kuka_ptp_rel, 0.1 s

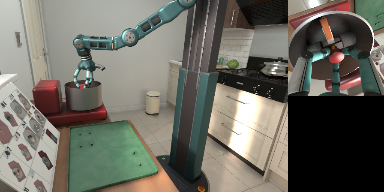R joints 33 48 42 -21 -101 -63, 531 -295 183, 25 13 -96, 85 45 28, 36, tips 0 -26 152, 23 13 152, -23 13 152. Torso joints 798. Base. Camera 824 664 445, -58 -76 -31, -80 60 4

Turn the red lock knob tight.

PTP_REL {A1 0.05, A2 0.50, A3 -0.89, A4 3.65, A5 -2.75, A6 11.54}
GRIP(21.4)
